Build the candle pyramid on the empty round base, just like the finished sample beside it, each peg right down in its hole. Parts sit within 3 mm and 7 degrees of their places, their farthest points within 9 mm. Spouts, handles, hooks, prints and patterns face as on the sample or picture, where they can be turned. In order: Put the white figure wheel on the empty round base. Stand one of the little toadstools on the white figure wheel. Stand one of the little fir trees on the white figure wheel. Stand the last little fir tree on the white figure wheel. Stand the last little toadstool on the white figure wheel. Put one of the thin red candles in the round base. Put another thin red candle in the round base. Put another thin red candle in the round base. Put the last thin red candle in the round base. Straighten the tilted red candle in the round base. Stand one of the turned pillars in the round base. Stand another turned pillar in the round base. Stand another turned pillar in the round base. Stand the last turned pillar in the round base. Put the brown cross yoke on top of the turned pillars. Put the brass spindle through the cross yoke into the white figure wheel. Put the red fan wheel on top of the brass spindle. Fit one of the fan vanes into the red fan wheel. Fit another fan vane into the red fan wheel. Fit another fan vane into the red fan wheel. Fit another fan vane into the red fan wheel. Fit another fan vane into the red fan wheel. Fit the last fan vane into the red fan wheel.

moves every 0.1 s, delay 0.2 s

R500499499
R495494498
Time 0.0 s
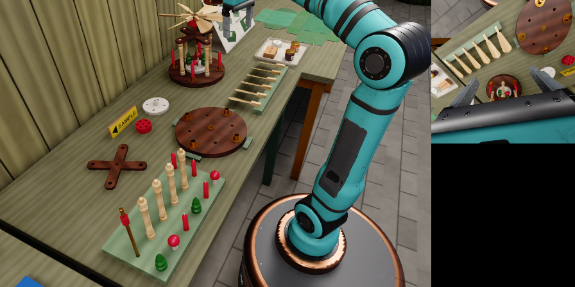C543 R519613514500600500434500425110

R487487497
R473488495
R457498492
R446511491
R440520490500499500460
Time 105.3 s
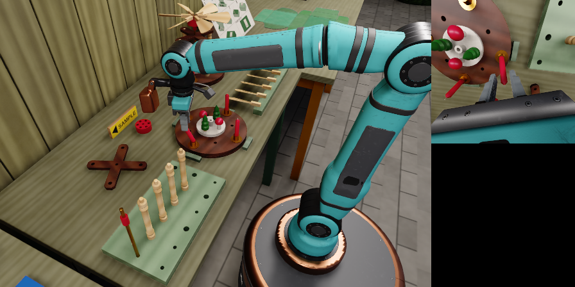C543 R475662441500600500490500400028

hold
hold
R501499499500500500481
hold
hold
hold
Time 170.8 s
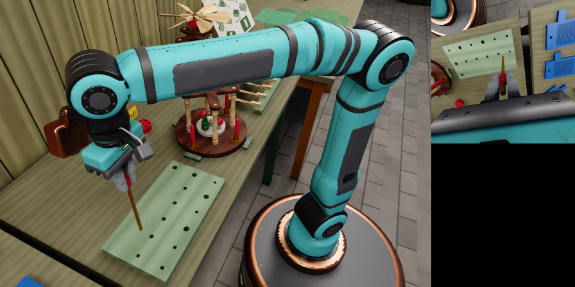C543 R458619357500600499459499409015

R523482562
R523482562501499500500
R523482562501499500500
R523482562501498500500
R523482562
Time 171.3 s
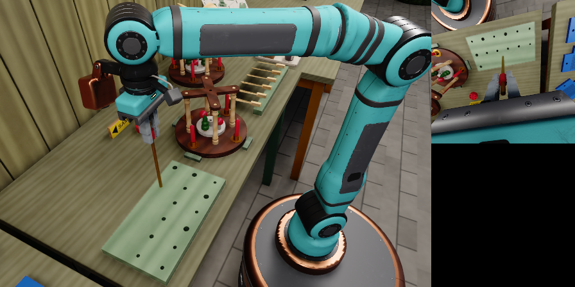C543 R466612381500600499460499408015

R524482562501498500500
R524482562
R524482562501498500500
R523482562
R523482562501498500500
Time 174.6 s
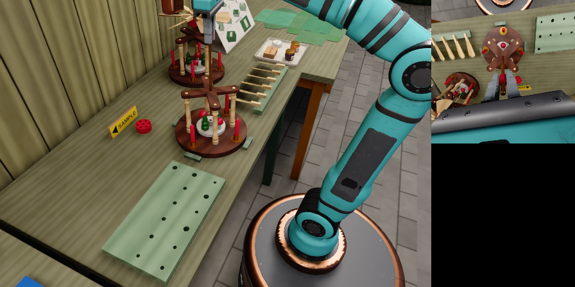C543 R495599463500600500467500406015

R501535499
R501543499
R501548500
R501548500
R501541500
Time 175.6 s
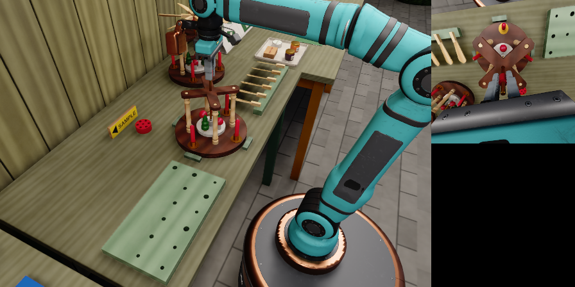C543 R495628463500600500467500406015

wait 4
R501499499501500501500
hold
hold
R501498499
hold
hold
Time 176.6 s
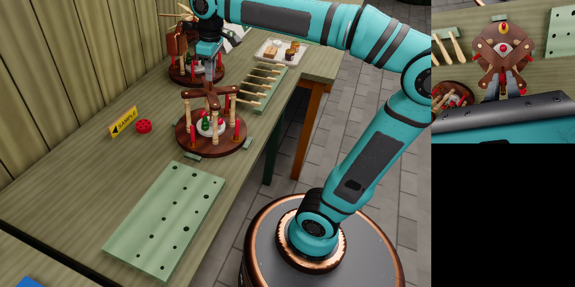C543 R495628462500600501467500406015

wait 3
R501501499
R502504499
R502507500
R501509500
R501511500
R500512500499500499500
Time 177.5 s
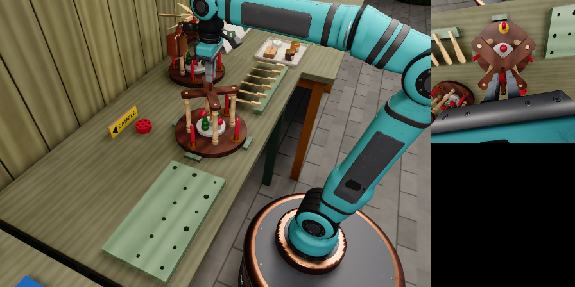C543 R496630463499600501467500406015

R500515500
R500516500
hold
R501507499
hold
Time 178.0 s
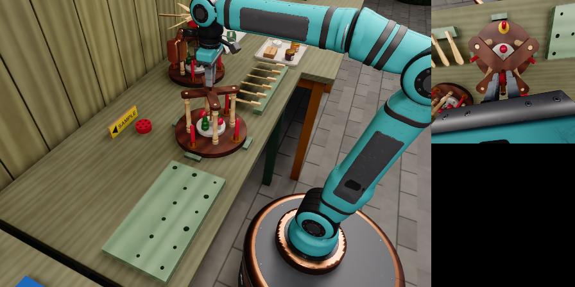C543 R495635463500600500467500406015

hold
R501502499
R501499500
hold
R501499499500500500510
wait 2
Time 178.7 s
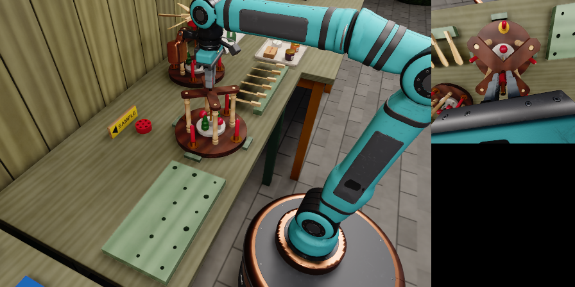C543 R495635463500600500467500406016

hold
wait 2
R501485500
R501471500
R501459500
R500458499
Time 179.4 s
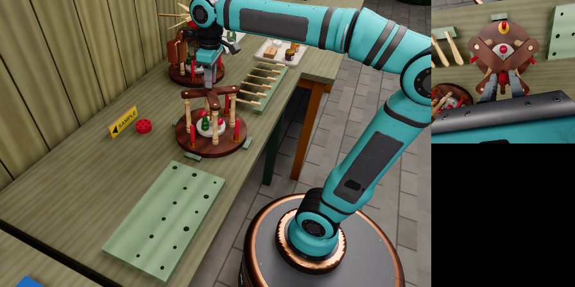C543 R495629463500600500467500406025

R495462500
R488471500500501500500
R474490502500502500500
R461509503500503500500
R451527504
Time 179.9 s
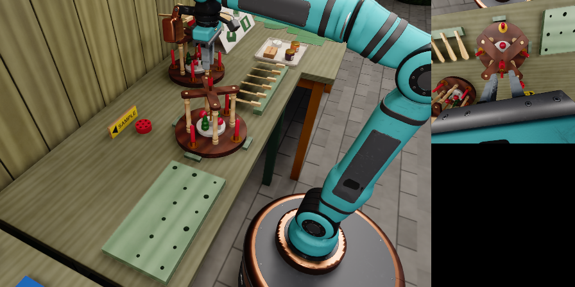C543 R492617463500600500466500406025

R447536504500502500540
R446541503500502500540
R447543503500503501540
R447544503500502501528
R448544504500502501500
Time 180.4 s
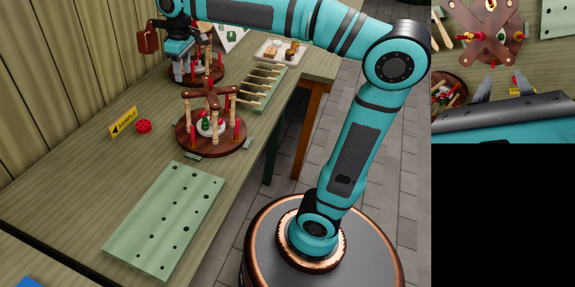C543 R469632465501600500463500407066

R448545504500502501500
R450546504500502501500
R453548504500502501500
R456550503500502500500
R462554503500502500500
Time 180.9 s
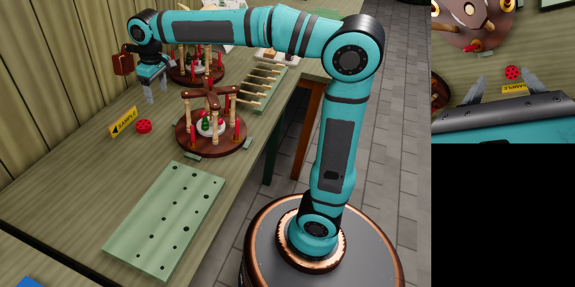C543 R446652467500600500460500408076

R469556502500502500500
R480551502500502501500
R490541501
R497524500500501501500
R500510500
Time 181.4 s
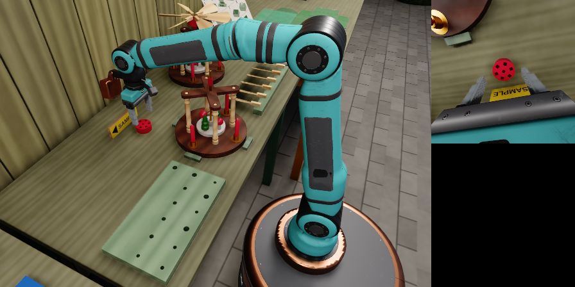C543 R433675468501600500457500410076

hold
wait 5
R502498501
hold
hold
R501499500
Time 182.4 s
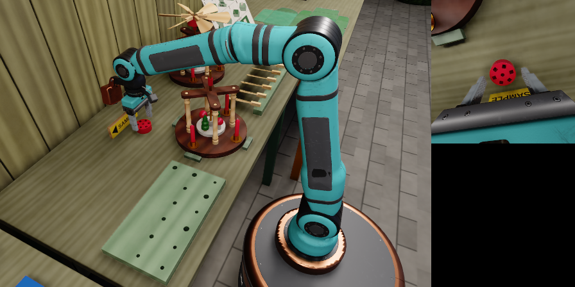C543 R433678468500600500457500410076

hold
R501500500
R501508500
R501516500
R501517500
R501511500
hold
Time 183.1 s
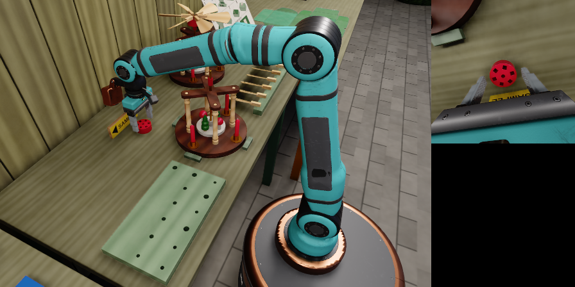C543 R433682468500600500457500410076

hold
hold
R501499500500500500469
hold
hold
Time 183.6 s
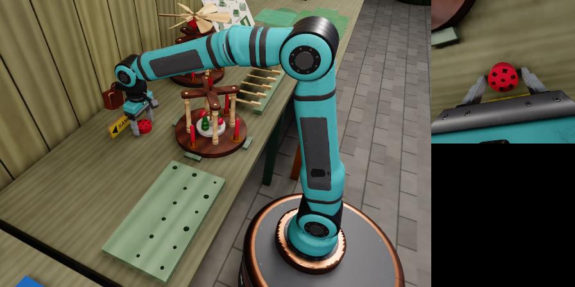C543 R433684468500600500457500410068

hold
R501495500
R502488500
R502483500
R502481500
R501486500
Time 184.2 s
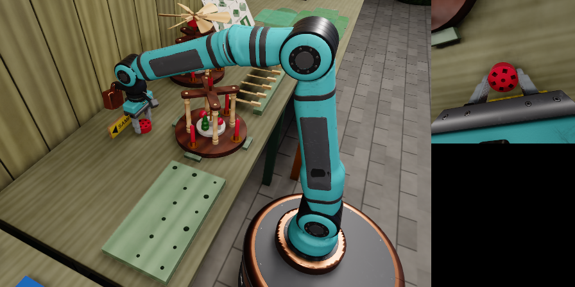C543 R433681468500600500457500410056

hold
hold
R501498500
hold
hold
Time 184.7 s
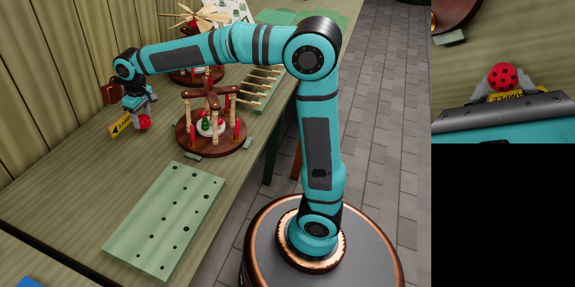C543 R433678468500600500457500410056

R503482500500501500500
R506465499500503500500
R513448499500504501500
R520442498500505501500
R528442498500505500500
R533444497500505500500
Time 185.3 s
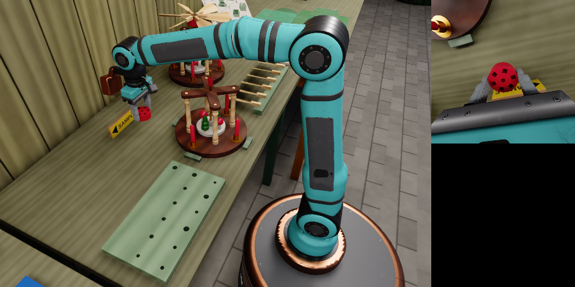C543 R437664468500600500453500412056

R539448497500505500500
R544451497500505500500
R547454497500505500500
R549457496500504499500
R550458496500504499500
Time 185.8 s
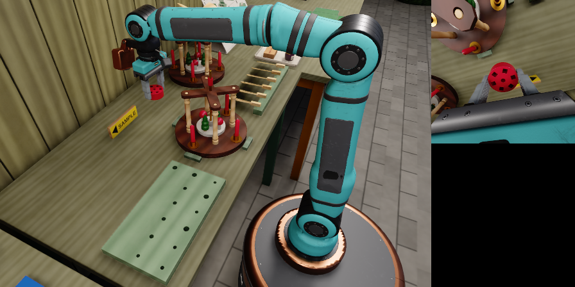C543 R453642467499600500447500415056

R551458496500505499500
R551458495500505500500
R551458495500505500500
R551460495500505500500
R551464496500505499500
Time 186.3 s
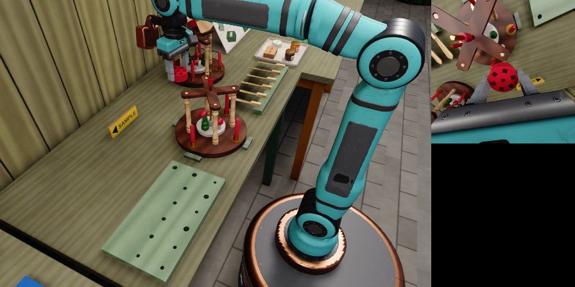C543 R475624465499600500441500419056

R547472496500505499500
R541483496500505500500
R529499497500504500500
R518511498500503500500
R508513499
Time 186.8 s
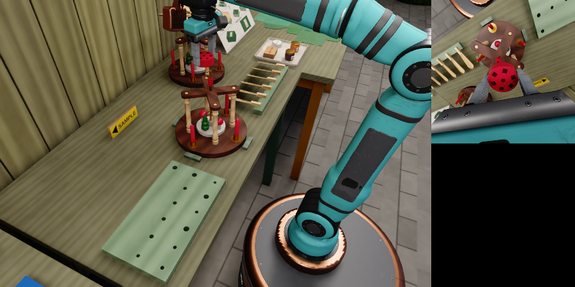C543 R494614463499600500435499424056

hold
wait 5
R500499499
hold
hold
hold
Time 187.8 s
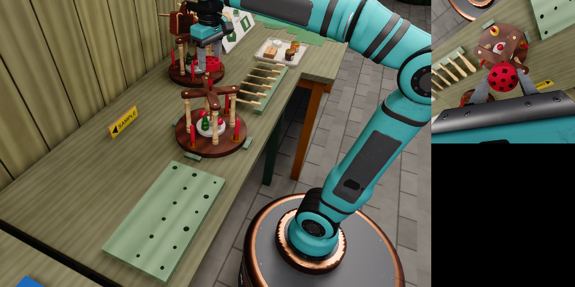C543 R495617463500600500434500425056

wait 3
R502503499
R502507499
R502511499
R502512500
R501515500
R501517500
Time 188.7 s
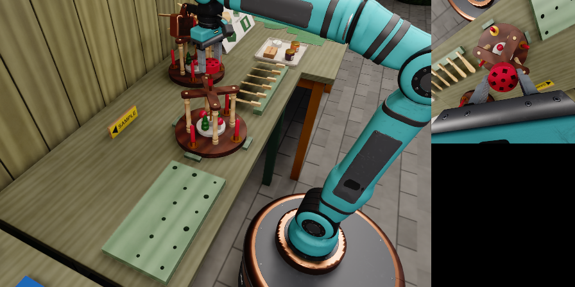C543 R495620463500600500434500425056

R501520500
R501521499
R501515499
R501509499
hold
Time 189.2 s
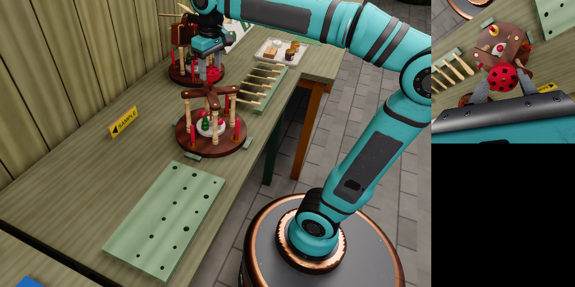C543 R495627463500600500434500425057

hold
hold
R500502499
R500500499500500500511
R501499499
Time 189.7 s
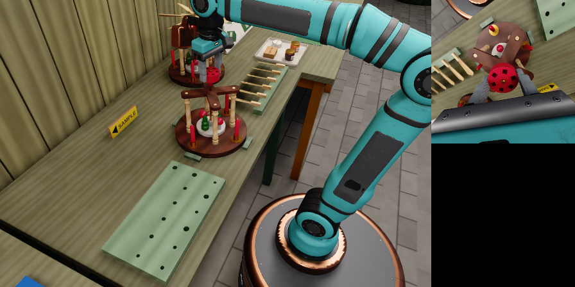C543 R495627463500600500434500425056

hold
hold
R501496500
R500486500
R501473500
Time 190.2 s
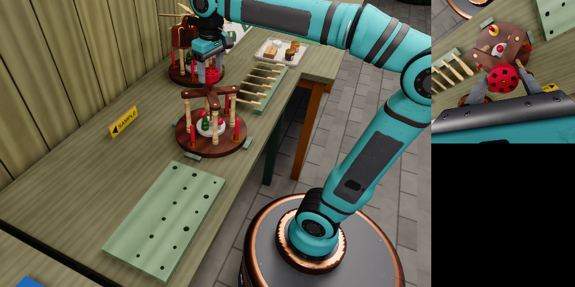C543 R495627463500600500434500425067

R504464502500499500500
R509462505500498499500
R520472513500496499500
R531485521500495499500
R541501529499494499500
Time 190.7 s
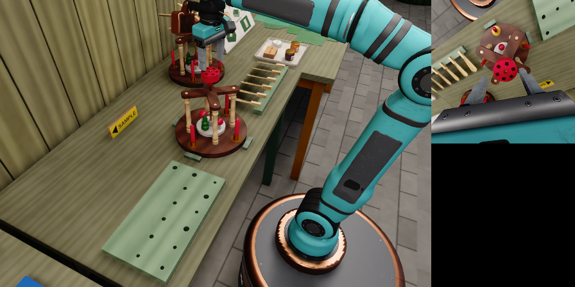C543 R498614465500600500436500423067

R546514533499494499500
R547524535500495499500
R547529534500495499460
R546532533500495499460
R544534532500495499469
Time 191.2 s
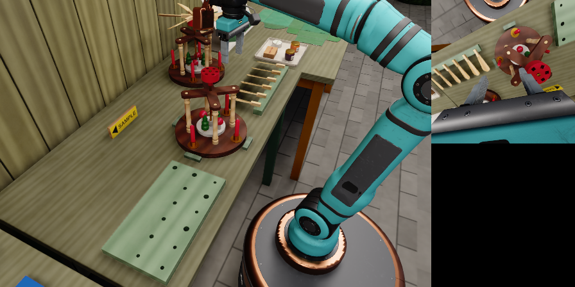C543 R518621480501600498443499418044

R541539530501495499500
R538544528501495499500
R533550524501495499500
R528554520500495499500
R521558515500495499500
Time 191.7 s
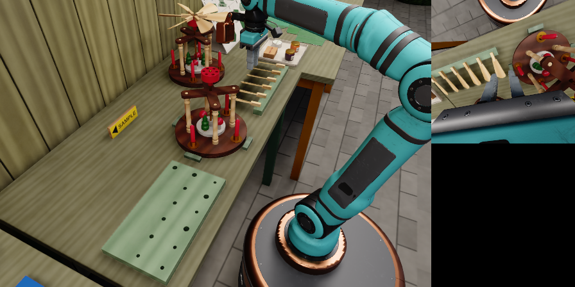C543 R534637491502600498448500414024

R516561511500495499500
R510561506500495499500
R506559503501496499500
R503551500501497500500
R501540499501497500500
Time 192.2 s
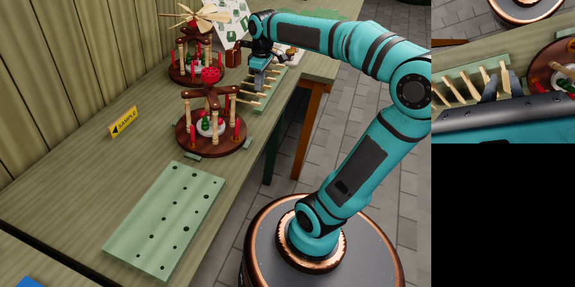C543 R540664496503600498455500411024

R500523499
R500510499500499500500
hold
hold
hold
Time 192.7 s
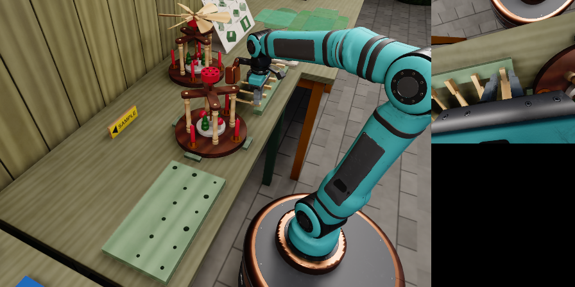C543 R540675496503600498457500410024

R500505500
R500512500
R500513500
R501508500
R501503499
hold
